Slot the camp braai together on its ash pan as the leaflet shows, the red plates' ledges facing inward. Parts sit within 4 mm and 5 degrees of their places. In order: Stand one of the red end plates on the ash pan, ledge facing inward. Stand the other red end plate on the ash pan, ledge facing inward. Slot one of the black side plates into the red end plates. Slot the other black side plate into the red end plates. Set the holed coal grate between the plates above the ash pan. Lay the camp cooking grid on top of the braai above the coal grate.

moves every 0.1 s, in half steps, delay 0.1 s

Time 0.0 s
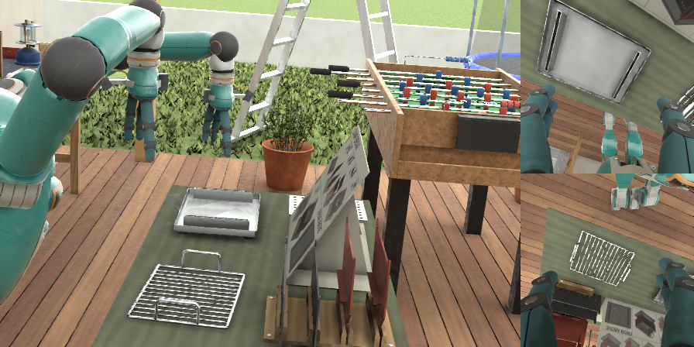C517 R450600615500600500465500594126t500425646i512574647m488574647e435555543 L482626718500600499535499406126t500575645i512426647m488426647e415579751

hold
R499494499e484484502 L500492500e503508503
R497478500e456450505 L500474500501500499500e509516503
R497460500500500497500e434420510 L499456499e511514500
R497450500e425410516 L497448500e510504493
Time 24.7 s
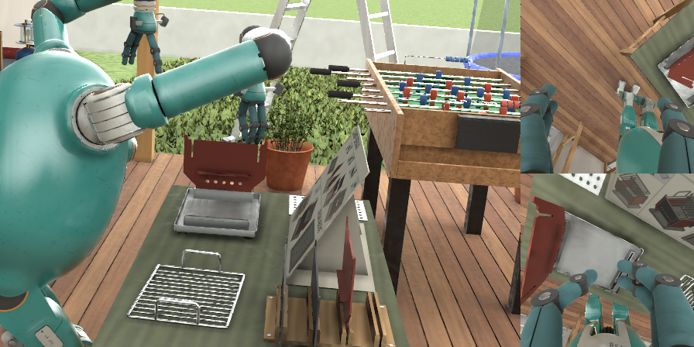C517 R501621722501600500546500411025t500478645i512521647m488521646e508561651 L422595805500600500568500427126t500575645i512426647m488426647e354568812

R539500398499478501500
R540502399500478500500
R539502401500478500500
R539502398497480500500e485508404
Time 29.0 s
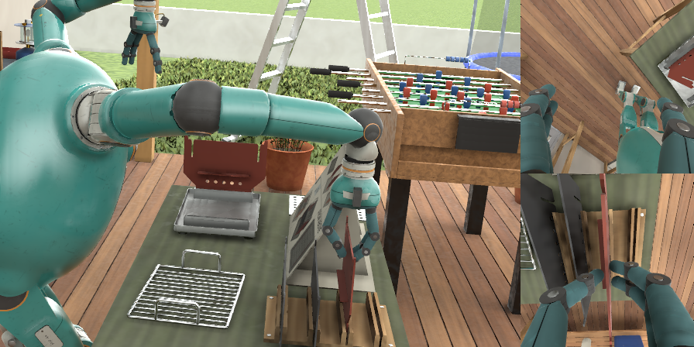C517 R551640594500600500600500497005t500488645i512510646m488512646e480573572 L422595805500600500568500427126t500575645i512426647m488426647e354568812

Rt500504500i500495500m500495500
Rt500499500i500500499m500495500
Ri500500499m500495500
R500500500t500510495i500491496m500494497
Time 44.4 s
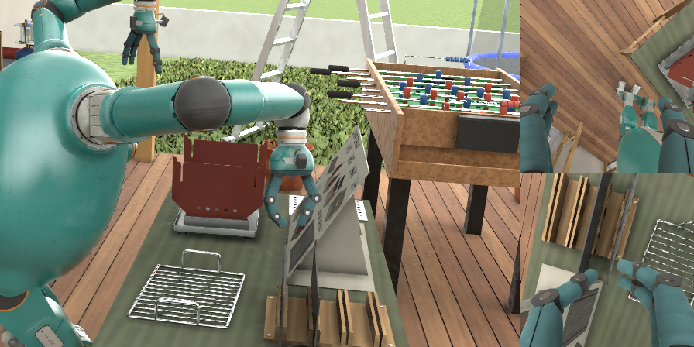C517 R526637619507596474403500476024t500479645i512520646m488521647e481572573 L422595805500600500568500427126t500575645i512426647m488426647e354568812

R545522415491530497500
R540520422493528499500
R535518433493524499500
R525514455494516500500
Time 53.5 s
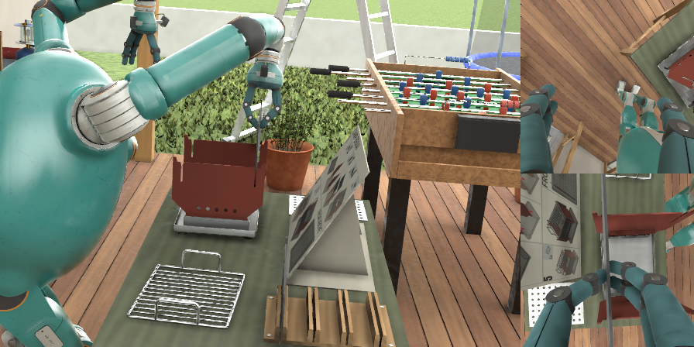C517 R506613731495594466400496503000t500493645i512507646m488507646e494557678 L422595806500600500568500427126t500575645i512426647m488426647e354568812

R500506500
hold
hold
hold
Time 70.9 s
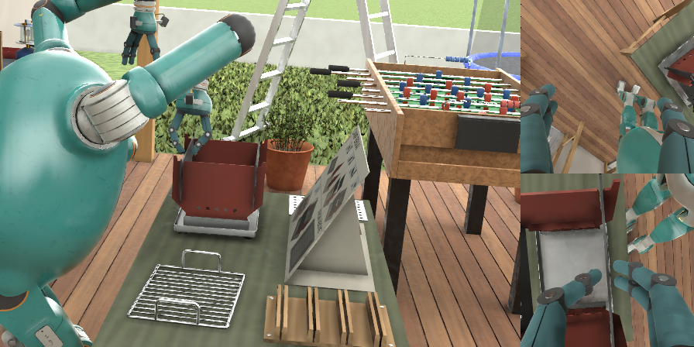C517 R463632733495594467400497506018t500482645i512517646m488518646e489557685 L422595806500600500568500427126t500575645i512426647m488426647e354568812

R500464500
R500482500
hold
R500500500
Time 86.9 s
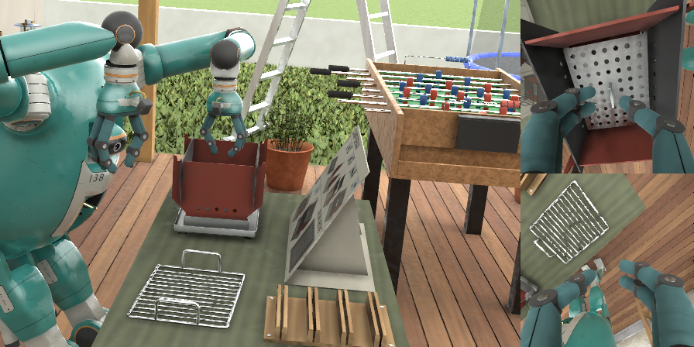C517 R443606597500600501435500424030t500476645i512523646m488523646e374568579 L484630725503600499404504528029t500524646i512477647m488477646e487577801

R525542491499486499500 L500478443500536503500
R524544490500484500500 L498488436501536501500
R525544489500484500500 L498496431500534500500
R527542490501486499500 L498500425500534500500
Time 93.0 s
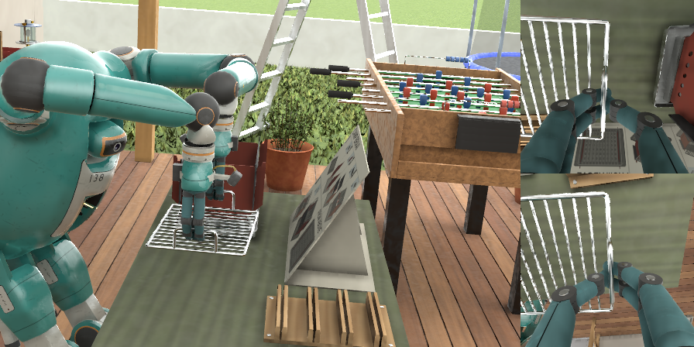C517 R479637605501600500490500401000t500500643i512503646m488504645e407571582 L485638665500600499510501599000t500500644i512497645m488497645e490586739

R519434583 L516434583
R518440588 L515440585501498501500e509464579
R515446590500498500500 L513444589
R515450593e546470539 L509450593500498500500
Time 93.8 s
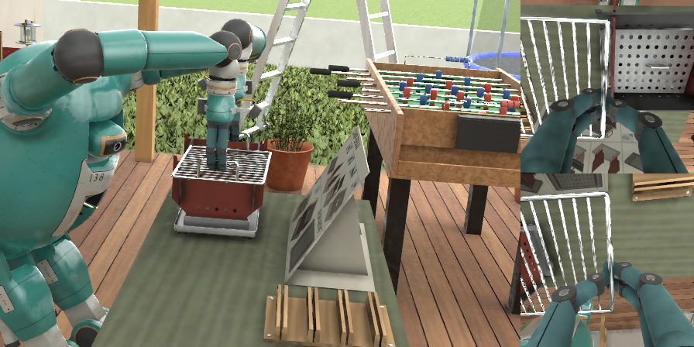C517 R486615644500600500493500400000t500500643i512503646m488503645e425559597 L490616705501600499507501600000t500500644i512497645m488497645e493574776

R499480603500498500500 L494480603501498501500
R498484605501498499500 L494484603501496501500
R497488606503496500500 L492490605
R494494606e540480570 L491494606
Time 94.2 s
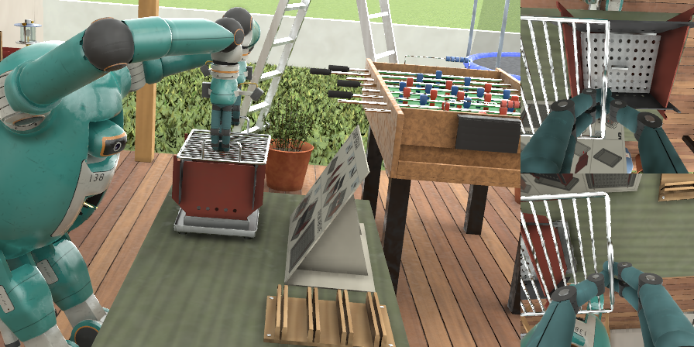C517 R486611667501600500495500400000t500500643i512503646m488503645e435555609 L489612727500600499505501600000t500500644i512497645m488497645e488573797

R494500606500498500500 L489502605500498500500
R492506602 L489508602
R492514593 L491514592501498501500
R494520581501498499500 L492520579
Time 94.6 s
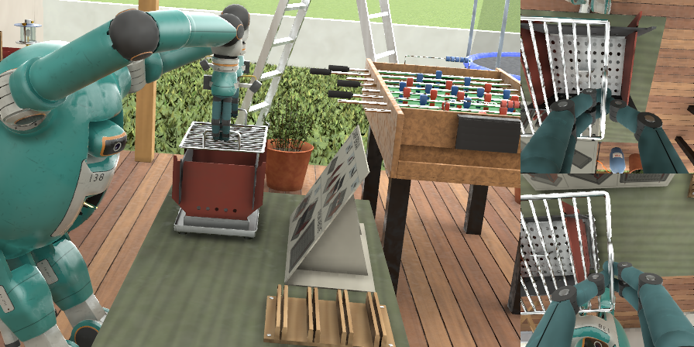C517 R484612689500600500496500400000t500500643i512503646m488503645e444552624 L487613750501600499504501600000t500500644i512497645m488497645e474573819

R496520564 L493522561
R496518547 L493520547
R497514531 L496514530
R499510518 L500510517
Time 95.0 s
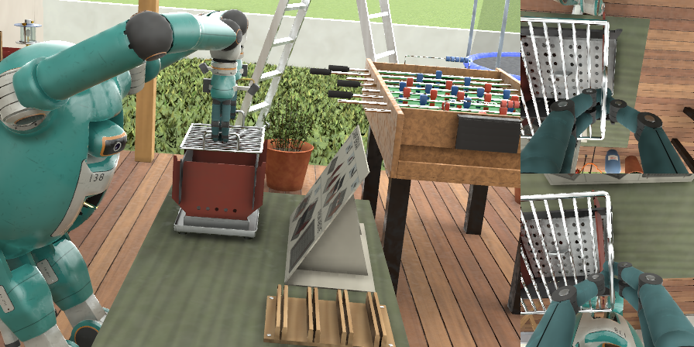C517 R484617702501600500497500400000t500500643i512503646m488503645e449553635 L485617763500600499504501600000t500500644i512497645m488497645e460572832

L501504507500498500500
L500500500
hold
hold
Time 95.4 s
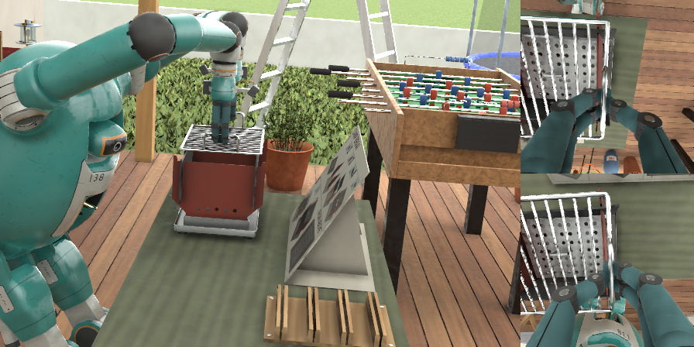C517 R484618703501600500497501400000t500500643i512503646m488503645e450554636 L485618764500600499503501600000t500500644i512497645m488497645e458572833

R500502500 L501502499
R500506500 L501504499
R499508499 L501508499
R499508499 L500508497500502500500
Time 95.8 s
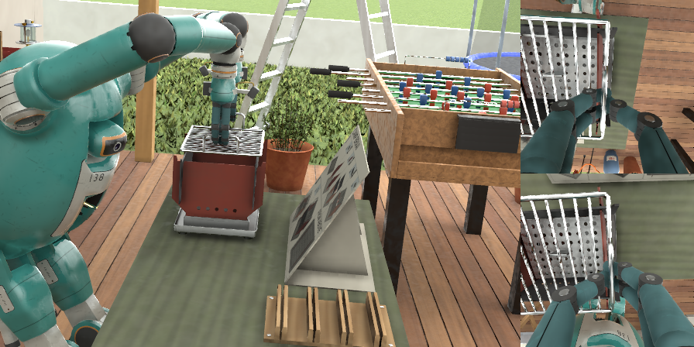C517 R484619703501600500497501400000t500500643i512503646m488503645e450554636 L485619764500600499503501600000t500500644i512497645m488497645e458572833

R499508499 L499508499
R500510500 L499510499
R500514500 L500514500
R499518501e503502506 L500518500
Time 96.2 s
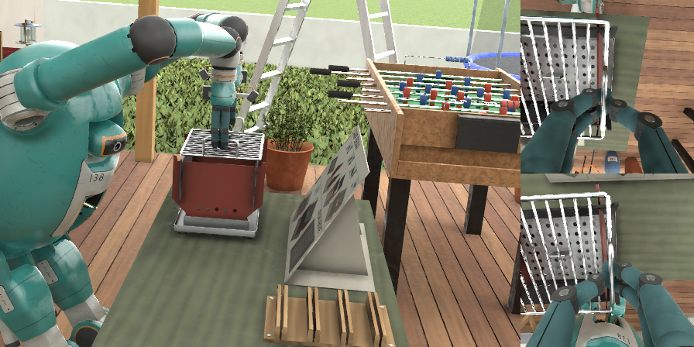C517 R484621703501600501497501400000t500500643i512503646m488503645e451555636 L485622764500600499504501600000t500500644i512497645m488497645e458572833

R499518501e503502506 L500518500
R499518501e503504503 L499518499
R499516499 L499516499
R500512500 L500514500
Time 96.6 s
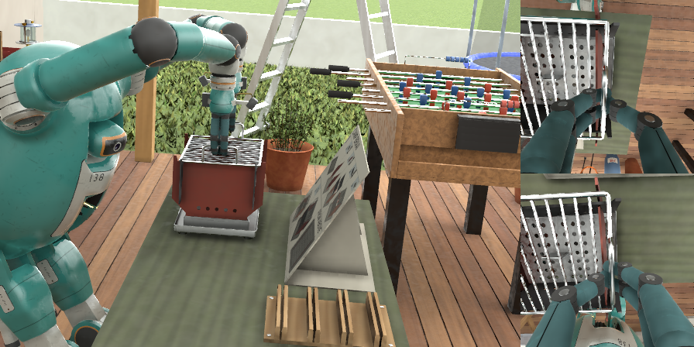C517 R484625703501600500497500400000t500500643i512503646m488503645e451556636 L485626764500600499503501600000t500500644i512497645m488497645e458573834

R500510500499500501500i500481490 L500510500m500516491
R500510500t500511494i500489495m500491496 L500508500t500489493i500510495m500510495
Rt500510494
Ri500490495m500492496
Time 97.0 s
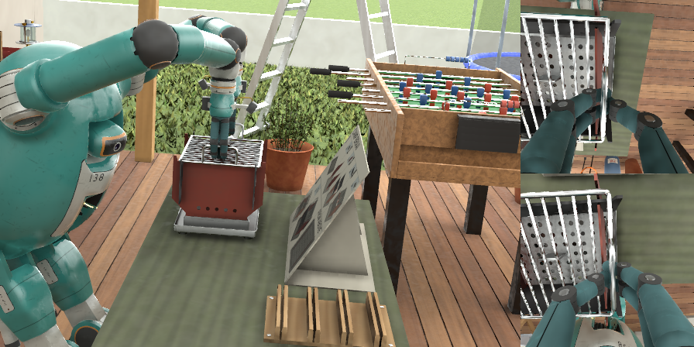C517 R484627703501600500497500400000t500500643i512502646m488504645e452557637 L485628764500600499503501600000t500500644i512497645m488497645e458574834

Rt500509495i500491495m500493496 Lt500485490i500512494m500512494
Rt500510494i500490495m500492496 Lt500484489i500513493m500513493
Rt500508496i500492496m500493497 Lt500487492i500510495m500510495
Rt500506496i500494497m500495498 Lt500491494i500508496m500508496
Rt500498498i500501498m500502499 Lt500500498i500500499m500500499
Rt500485501i500513500m500512501 Lt500514501i500488501m500488501
Rt500480501i500519501m500517501 Lt500520502i500483502m500482502
Rt500481503m500516502 Lt500520502i500482502m500482502
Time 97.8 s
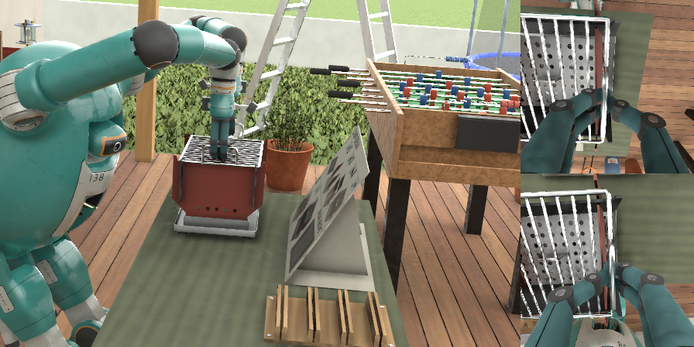C517 R484627703501600500497500400000t500496643i512505645m488506645e452557637 L485628764500600499503501600000t500503643i512495645m488495645e458574834

Rt500489501 Lm500489501
Li500495500
Ri500501500m500501500
R500496500 L500496500
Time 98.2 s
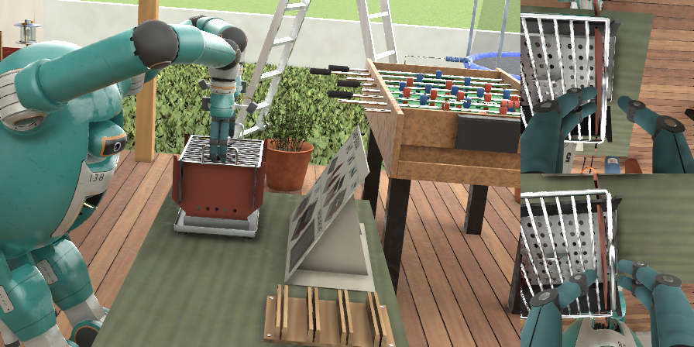C517 R484627703501600500497500400027t500478645i512521647m488521647e452557637 L485628764500600499503501600027t500523645i512478647m488478647e458574834

R500486500t500501501 L500486500
R500470500 L500472500t500499501i500501500m500501500
R501452499t500501500 L500452500
R500434497 L501434501
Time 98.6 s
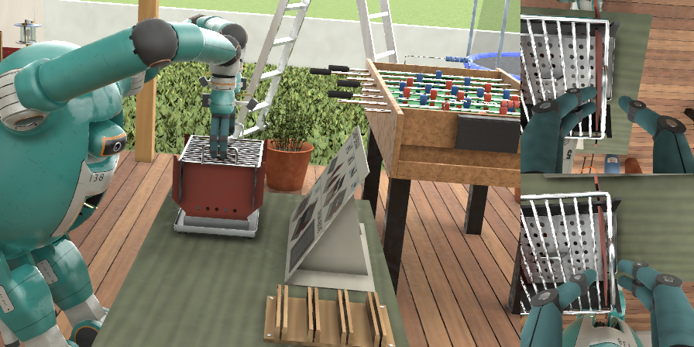C517 R484624703501600500497500400027t500478646i512522647m488521647e451556637 L485625764500600499503501600028t500523645i512478647m488478647e458573834

R501420493 L500422506e500482494
R500418486 L500418514
R500424480 L500424520
R500440475 L502438524
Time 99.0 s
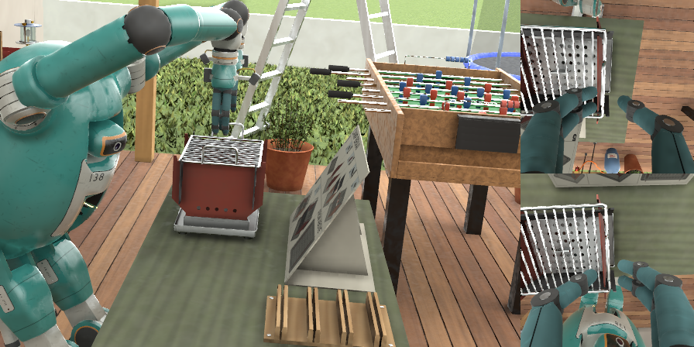C517 R484608701501600500497500400026t500478645i512522647m488521647e447550636 L485609765501600499504501600026t500522646i512479647m488479647e458570833

R501454476 L502454524
R500472483 L500472517
R500486492 L500488508
L500496503
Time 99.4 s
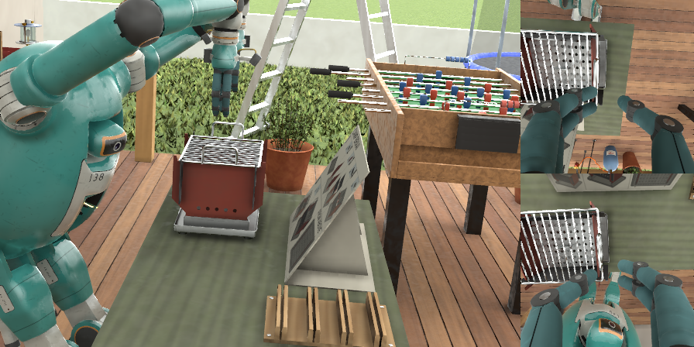C517 R483598697501600500497500400026t500478645i512522647m488521647e444547633 L486598770500600499504501600026t500522646i512479647m488479647e456568833

hold
hold
hold
hold
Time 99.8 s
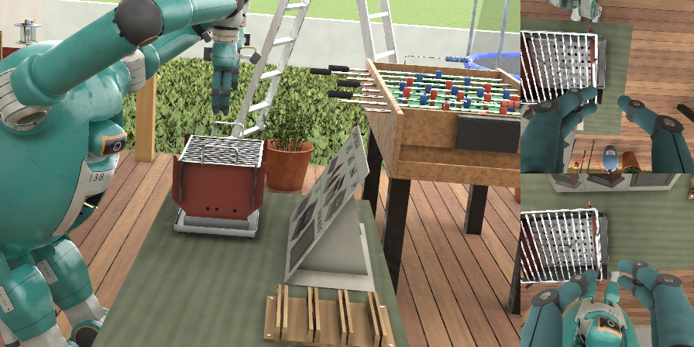C517 R483597696500600500497500400026t500478645i512522647m488521647e444547633 L486598770500600499504501600026t500522646i512479647m488479647e456568833

hold
hold
hold
hold
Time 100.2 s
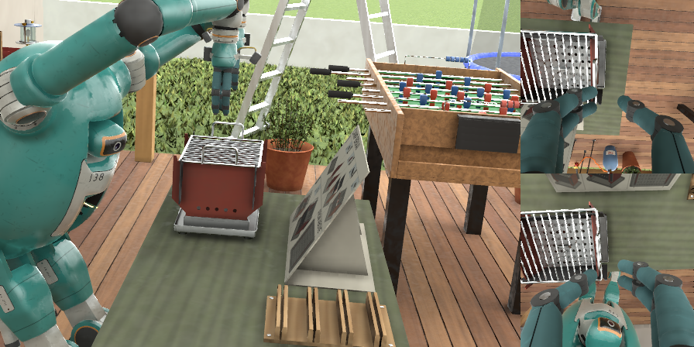C517 R483597697500600500497500400026t500478645i512522647m488521647e444547633 L486598770500600499504501600026t500522646i512479647m488479647e456568833

done
